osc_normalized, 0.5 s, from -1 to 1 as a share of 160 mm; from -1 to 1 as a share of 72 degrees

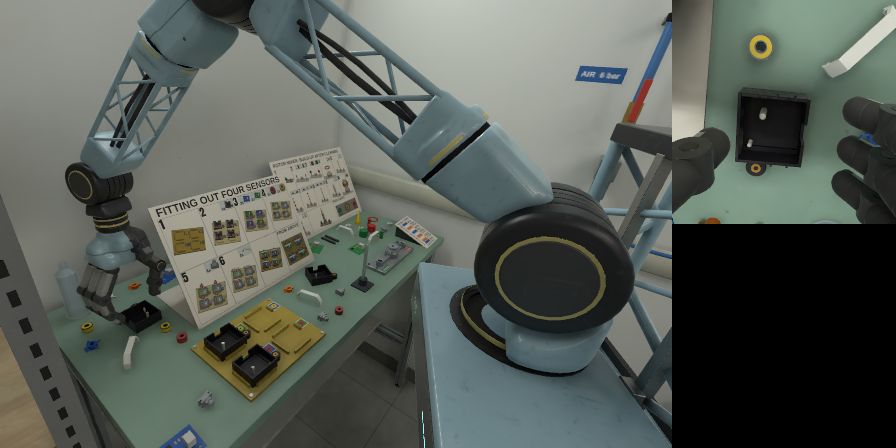R 771 -157 72, -7 4 -100, 33 94 1, 77, tips 0 -51 176, 30 49 178, 0 49 178, -30 49 178. Base. Camera 250 362 584, 12 -89 -43, -98 -17 8

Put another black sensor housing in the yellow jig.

[0.008, -0.049, -0.040, 0.007, 0.001, -0.032, -0.02, 0.000, 0.000, 0.000, 0.000, 0.000, 0.000, 0.000, 0.000, 0.000, 0.000, 0.000, 0.000, 0.000, 0.000, 0.000]
